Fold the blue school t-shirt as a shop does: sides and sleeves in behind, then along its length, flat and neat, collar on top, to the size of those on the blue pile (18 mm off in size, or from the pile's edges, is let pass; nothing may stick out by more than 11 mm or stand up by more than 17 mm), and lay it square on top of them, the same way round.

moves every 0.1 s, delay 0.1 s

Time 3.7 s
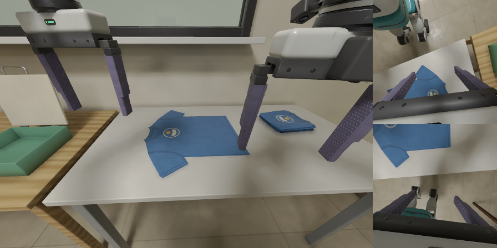C533 R544542291500600500598500482128e602487245 L450535316500600500402500518128e399485263 E511533

hold
B504500503
B515500510
B529500519
B542501527
B552502532
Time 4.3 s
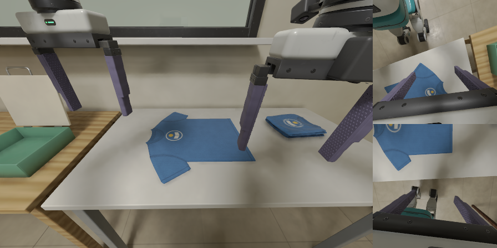C533 R544542291500600500598500482128e602487245 L450535316500600500402500518128e399485263 E511533

B557502536
B558502537
R499500500 L499500500 B555502536
L499500499 B548501532
B538501525
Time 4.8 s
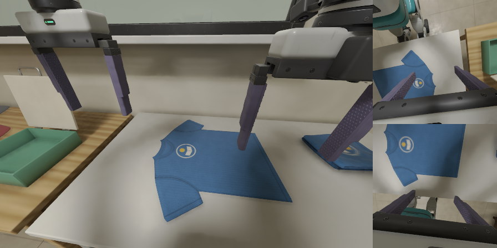C533 R544542290500600500598500482128e602487245 L450535316500600500402500518128e399485263 E511533

B526501516
R501499498 L501499499 B511500507
hold
hold
R500500500
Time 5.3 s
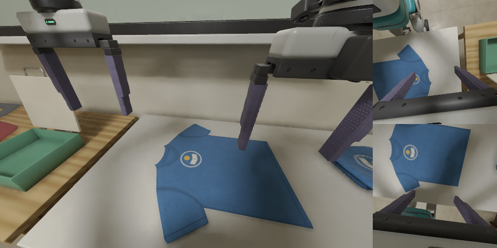C533 R544542290500600500598500482128e602487245 L450535316500600500402500518128e399485263 E511533

hold
hold
hold
E494503
E473514
E442529
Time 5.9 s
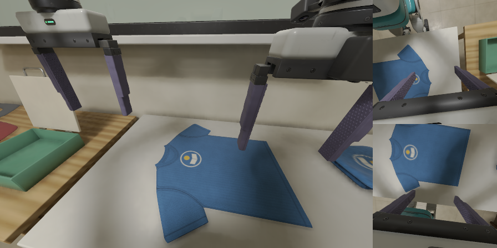C533 R543542291500600500599500484128e602487247 L449535315500600500401500516128e399484262 E510533

E415542
E405548
E417542
E447527
hold
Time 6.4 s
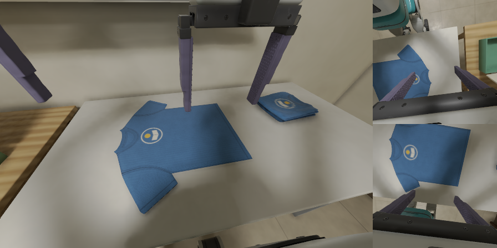C546 R512537305500600500597500526128e585482289 L417530287500600500403500474128e393480218 E485545

hold
hold
hold
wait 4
L498498499501500500500
L495496498502499500500
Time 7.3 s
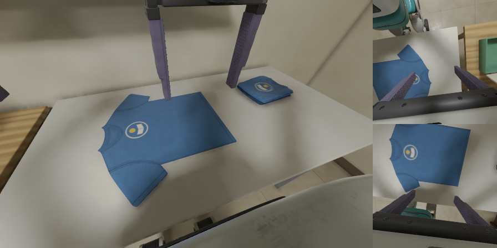C547 R508536305500600500595500531128e581482293 L414529283500600500405500469128e394479212 E482547

L493495497502498499500
L491494496503498499500e498501489
L489492495504498499500e498501485
L488490493505497498500e496503483
L486489493506497498500e495505481
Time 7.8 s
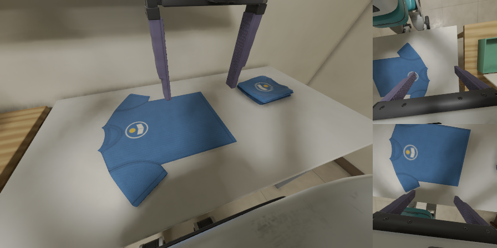C547 R508536305500600500595500531128e581482293 L409525280502600507406504465128e392480205 E482547

L485489492507497498500e494507479
L483489490507497497500e494508477
L482489488507497496500e494510476
L482489487508496496500e493513475
L482489487509497496500e492516475
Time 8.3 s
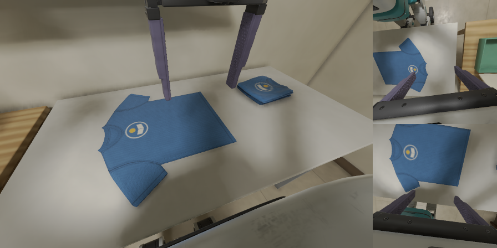C547 R508536305500600500595500531128e581482293 L400519275507598521409515461128e388486191 E482547

L482490487510498496500e492518475
L483491487510498495500e492521476
L484493487510499494500e491523478
L485494488511500494500e491526480
L487496490511501494500e490529483
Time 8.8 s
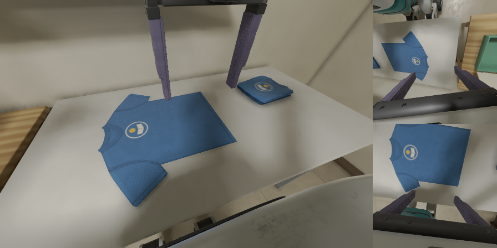C547 R508536305500600500595500531128e581482293 L390514267516590540413533463128e383499178 E482547

L489498492511502493500e490530487
L491500494511503493500e490531490
L494503496510505494500e489532495
L497508499508507494500e489531501
L502515501506509494500e489531506
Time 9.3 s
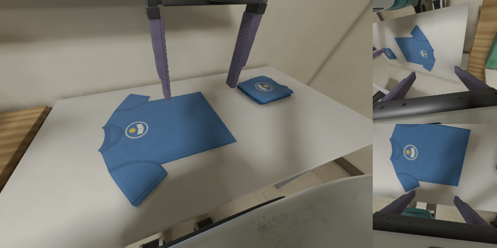C547 R508536305500600500595500531128e581482293 L385514264531576557417550478128e377518174 E482547

L508523503503512495500e489531510
L514530505499514496500
L519535505495516497500e492520516
L523538503494518498500e491517518
L525538501493518499500e493517519
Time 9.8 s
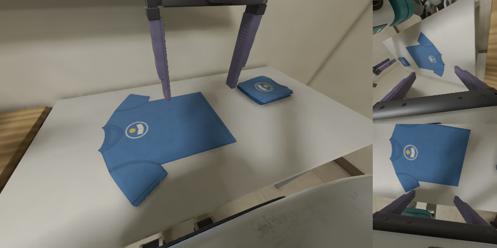C547 R508536305500600500595500531128e581482293 L392529266551572546418558500128e372531182 E482547

L526535499493519500500e493515521
Re501498501 L527533498493520500500e494510523
Re500501501 L528531496493521501500e495507523
Re500503500 L529529494493522502500e496505525
Re500502500 L527527492492522502500e497502525
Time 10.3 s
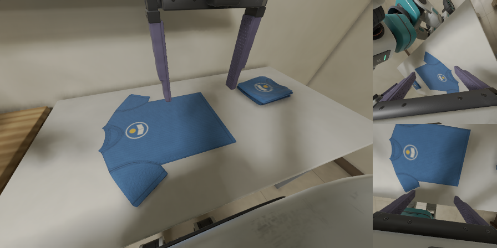C547 R508537305500600500595500531128e581482294 L406547266562576518422559521128e369537191 E482547

L524523490493521503500e497500525
Re500499501 L522520491494520503500e499497525
Re500501501 L519518495494519503500e499494527
Re500502500 L516515501495518504500e501491530
L514512510498516504500e503487533
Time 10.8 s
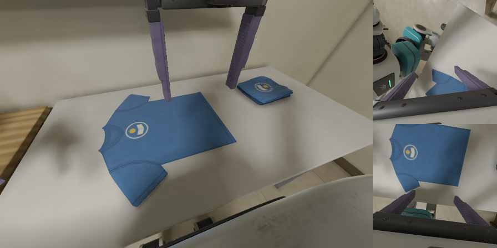C547 R508537305500600500595500531128e581482294 L419559262558579482432559543128e368536206 E482547

L512510521500513504500e505484535
L511508532502510505500e508481538
L510506541504507507500e512476539
L508504544506504508500e514475534
L506503545508503508500e516476531
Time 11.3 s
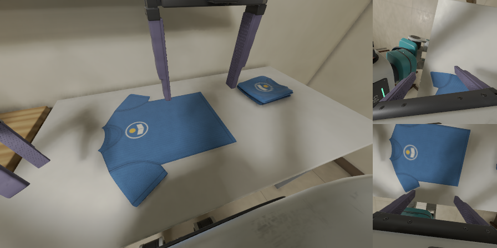C547 R508536305500600500595500531128e581482294 L425564275544585470438553558128e372526227 E482547

L503501544509502509500e517476527
L501500542509501510500e518475523
L499498539509501510500e519476520
L497497537508501510500e519478517
L496495534508501510500e519479514
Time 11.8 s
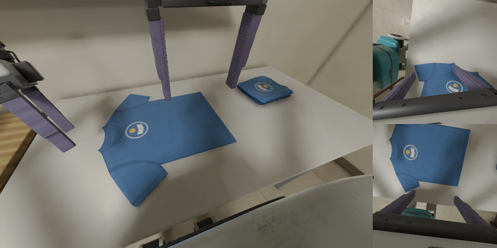C547 R508536305500600500595500531128e581482294 L426564301525595482433530568128e384509244 E482547

L495494530508501509500e517481511
L494493527508501509500e516483508
L494493524507501508500e515484507
L494492519505500507500e514486506
L495493516505500506500e511489504
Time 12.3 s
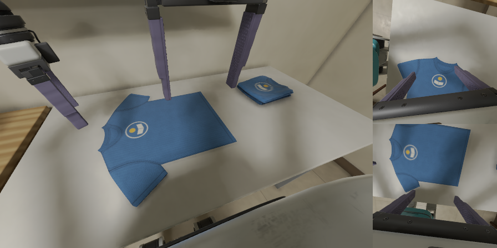C547 R508536305500600500595500531128e581482294 L423561316508600494432510572128e393500250 E482547

L495494513504501506500e509492503
L497495510503501504500e507493502
L498497506502500502500
L499498503
L499499501501500501500
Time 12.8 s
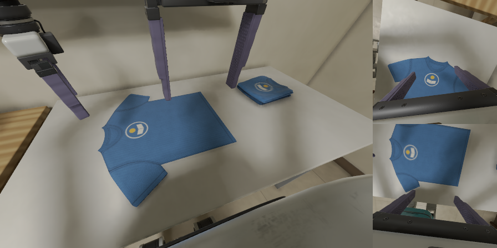C547 R508536305500600500595500531128e581482294 L421558321501600500432501573128e397497251 E482547

L500500500
L500500500500500500500
L500500500
R501501505500502500496 L500501501500500500496
R503504515500505500500 L500502505500501500500
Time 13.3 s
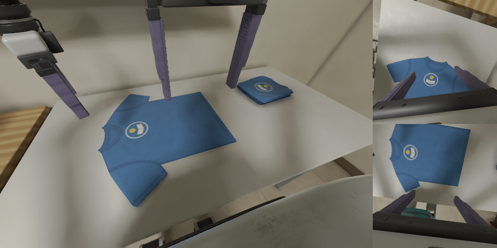C547 R508536305500600500595500531128e581482294 L421558321500600500432500573128e397497251 E482547

R505507523500508500492e501504503 L500503509500503500492
R505509528500510500500e500504503 L499504510500503500500
R506510531500512500494e500505506 L499504510500503500494
R506511533500513500500e499506507 L499504512500503500500
R507512534501514500494 L499505513500504500494
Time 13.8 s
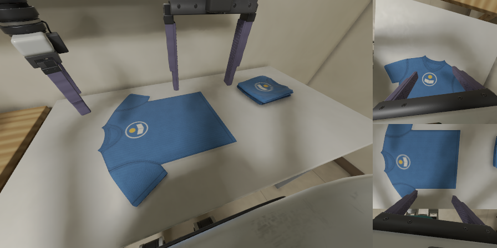C547 R511541320500600499599500513114e581485297 L421560326500600500435500576114e400499256 E482547

R507513536501514500500 L498506513500504500500
R506514537501515500493 L498506513500504500493
R507516537501516500500 L499507514500505500500
R507516536500517500493 L499508514501505500493
R507517536500517500500e491507508 L498509513501505500500
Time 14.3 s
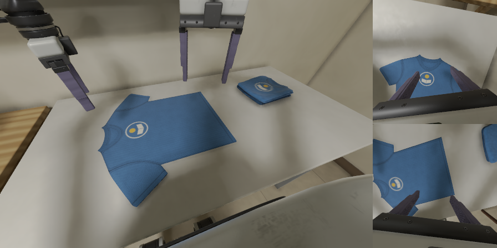C547 R514548338500600500599500487101e579489301 L420563333500600499441501581101e403503261 E482547

R507518536501517500492 L498509513500505500492
R506518534501517500500 L499510512500504500500
R506519533501518500493 L499510512501505501493
R505519531501518500500 L498511512501505501500
R506520529501517500493 L499512511500505500493
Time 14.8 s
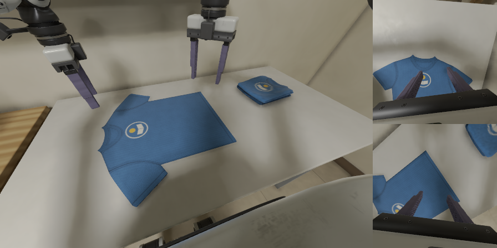C547 R518558358500600499589500454079e573495307 L419568340500600500449500586079e407508266 E482547

R506520527501517500500 L499512510500505500500
R504520525501517500493 L499512509500505500493
R504520523501517500500 L498512508501504500500
R504520521500517500493 L499513508501504500493
R504519519500516500500e490519509 L499512507500504500500
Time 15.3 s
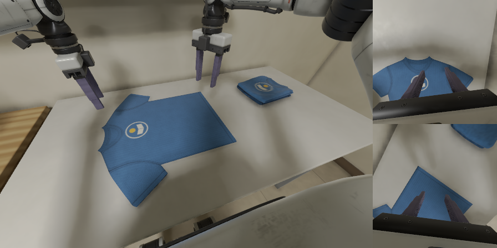C547 R521569372500600500569500427065e566503313 L418575345500600500458500591065e411513271 E482547

R503519517501514499495e492519508 L499512506500504500495
R502519515501514500500 L499512506500504500500
R502517512501513500495 L499511505500504501495
R502516511501512500500 L499510504500503501500
R502514509500511500497 L499509504500503500497
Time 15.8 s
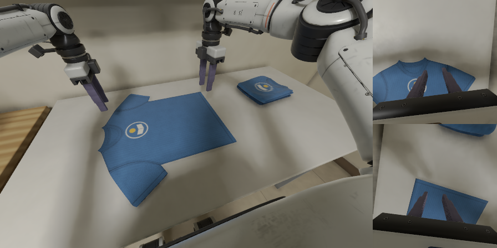C547 R522581382500600500543500410049e560514317 L418582349500600500466500594048e415519274 E482547

R502513508500510500500 L499509503500503500500
R501510506500507500500 L500507502
L500503501501501500500
hold
R500500500501500500500
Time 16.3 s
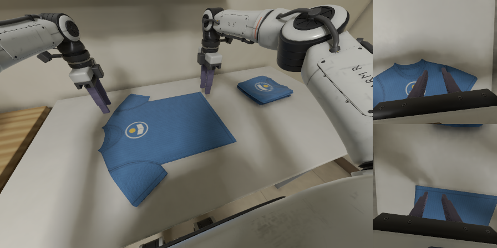C547 R523586385500600499531499405046e557517318 L418586350500600500469500595046e415521275 E482547

R500500500
hold
hold
R500508500 L501507500e501500501
R500515501 L501515500e499503501
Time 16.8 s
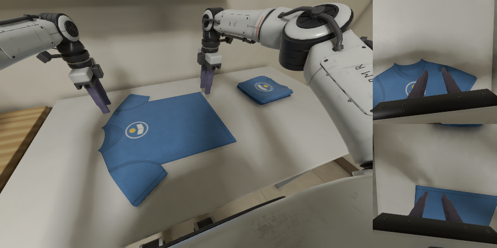C547 R523586385500600500531500405046e558517318 L418586350500600500469499595046e415521275 E482547

R500517501 L501517500
R500515500 L501515499
R500514500 L501513499
R500512501 L501512500
R500511501 L501511500
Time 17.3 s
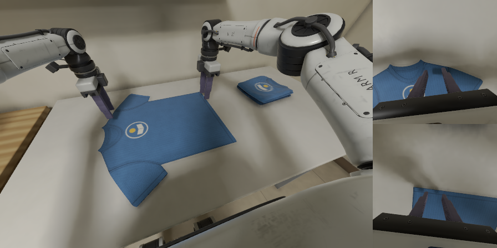C547 R523594385500600500531500405046e559520319 L418594350500600500469500595046e414523275 E482547

R500510500 L500510500
R500508500 L500508500
R500506500 L501506500
R500505500 L501505500
R500505500 L500505499
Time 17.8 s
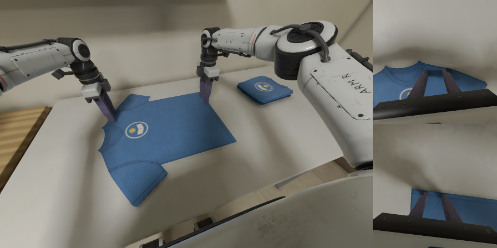C547 R523599385500600500531500405046e559523319 L419599350500600500469500595046e413526275 E482547

hold
R500501500 L500502500
R500501500
hold
hold
R500501500
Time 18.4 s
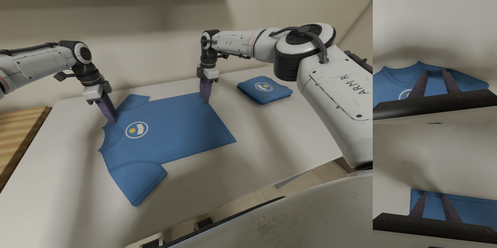C547 R523600385500600500531500405046e559524320 L419600350500600500469500595045e413526275 E482547

R500502500 L500502500
R500503500
R500503500 L499503500
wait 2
R500502500500500500494 L500502500499500500495
R500502500500500500490 L500502500499500500490
L500501500500500500500
hold
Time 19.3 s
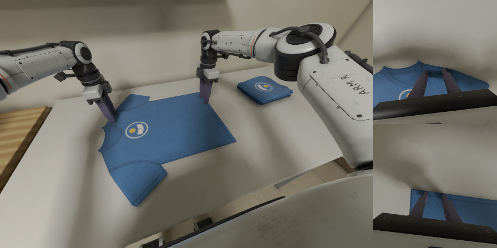C547 R523600385500600501531501405046e559523320 L419600350500600500469500595045e414527275 E482547

L499502501500500500497
R500502500499500500497
L500501500
hold
hold
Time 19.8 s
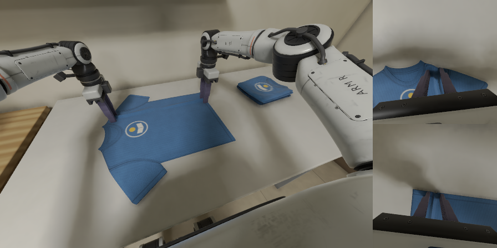C547 R523600385500600500531500405033e558524320 L419600350500600500469500595033e413527275 E482547

R500501500500500500497 L500502500500500500497
hold
R500502501
R500502501500500500495 L500501500500500500495
hold
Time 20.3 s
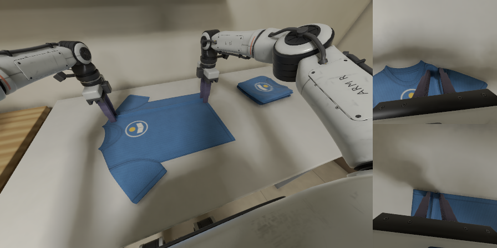C547 R523600385500600500531500405025e558524320 L419600350500600500469500595025e413527275 E482547

hold
hold
R500501500500500500495 L500502501500500500495
hold
hold
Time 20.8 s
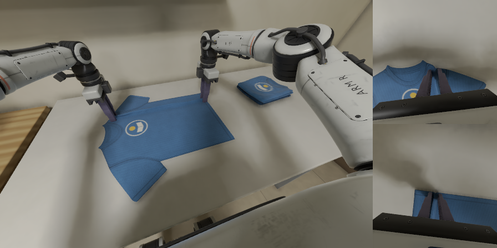C547 R523600385500600500531500405020e558524320 L419600350500600500469500595020e413527275 E482547

R500502500500500500495 L500501500500500500495
hold
R500502501500500500497
R500502501500500500495 L499502500500500501495
hold
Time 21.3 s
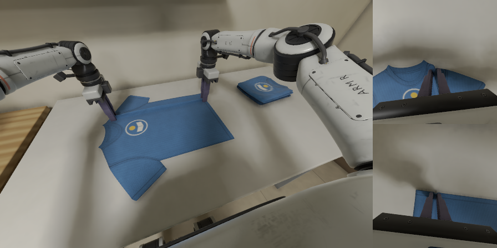C547 R523600385500600500531500405011e558524320 L419600350500600500469500595011e413526275 E482547

R500502500500500500497 L499501501500500500497
hold
L500502500500500500504
hold
hold
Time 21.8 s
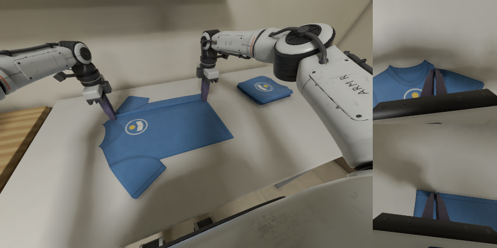C547 R523600385500600500531500405008e559524320 L419600350500600500469500595006e413526275 E482547

hold
R500502500500500500497 L500501500499500500497
hold
L500502500500500500500
R501502500499500500507 L500502500500500500505
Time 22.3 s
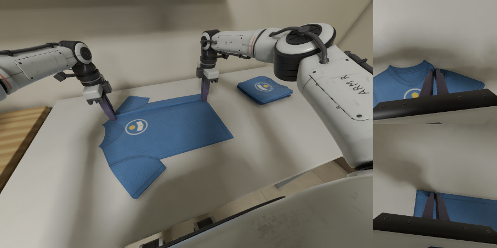C547 R523600385500600501531501405008e559524320 L419600350500600500469500595010e414527275 E482547

hold
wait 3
R500500500 L500500500
hold
R500501501
hold
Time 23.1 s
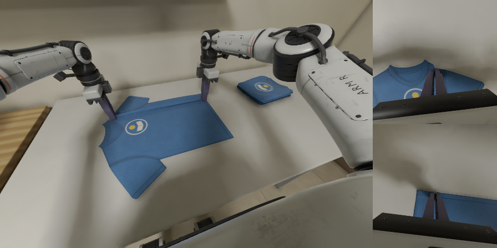C547 R523600385500600500531500405006e558524320 L419600350500600500469500595006e413527275 E482547

hold
R500501500500500500495 L500501501500500500490
hold
hold
hold
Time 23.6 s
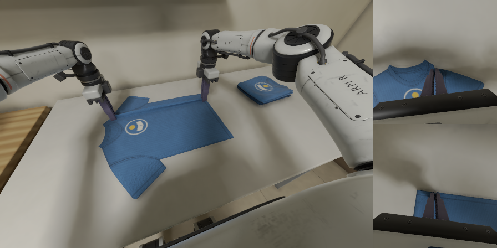C547 R523600385500600500531500405005e558524320 L419600350500600500469500595006e414527275 E482547

hold
hold
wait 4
R501494499501500500500 L500494500501500500500
R501486497502500500500 L499486501502500500500
R501480497502500501500 L499479500502500501500
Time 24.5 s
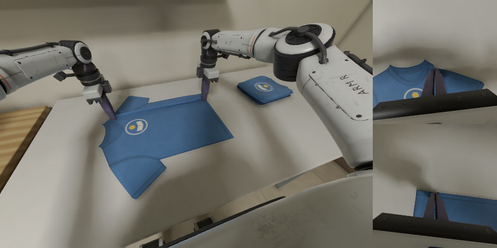C547 R523598385500600501531501405004e561521319 L419598350500600501469499595004e412525274 E482547

R501478499502500501500 L500477499502500501500
R500476500503500501500 L501476500503500501500
R500474499504500501500 L500474500504500501500
R500473499504500502500 L499473500505500501500e492480490
R500473500505500502500 L500473500505500501500
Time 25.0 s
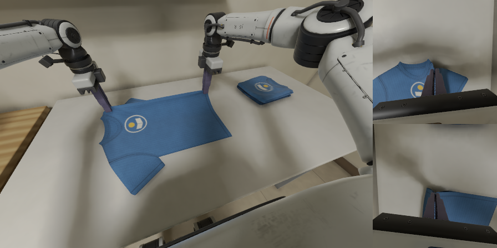C547 R523585384498600507531508405004e567513316 L419585350498600507469493595004e409516270 E482547

R500474500506500502500 L500474500505500502500
R500475500506500502500 L500475500506500502500
R500477501505500502500 L500477500506500502500
R500479501505500502500 L500479500506500502500
R500482501505500501500 L500482501505500501500
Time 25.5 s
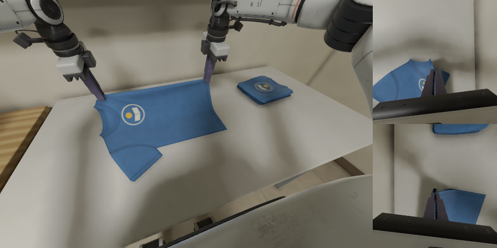C547 R523571384494598518530519407004e574505312 L419571350494598518470481593004e404508264 E482547

R500485500504500501500e507489493 L500486500504500501500
R500492500503500501500 L499492500
R500498500
hold
hold
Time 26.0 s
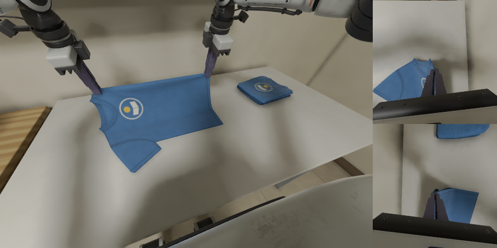C547 R523566384492597523530524408004e576502311 L418566350493597523470476592004e403506262 E482547

hold
hold
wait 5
R500493501502500501500 L500493501503500501500
R500486502504500501500 L500486502505500502500
R500481502505500501500 L499481502505500502500
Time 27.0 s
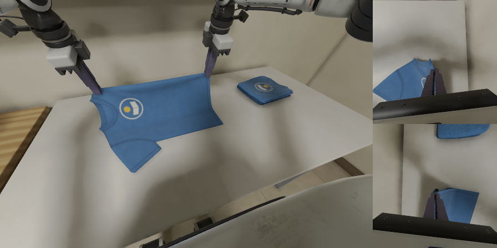C547 R523565384492597524530525408004e577502310 L418565350492597524470475592004e403505262 E482547

R499480502506500502500 L498480502506500502500e498488491
R498478503507500502500 L498479503506500502500e499487490
R498476503507500502500 L498476503507500502500
R498474504507500503500 L497474504507500502500
R497474505508500503500 L497473505508500502500
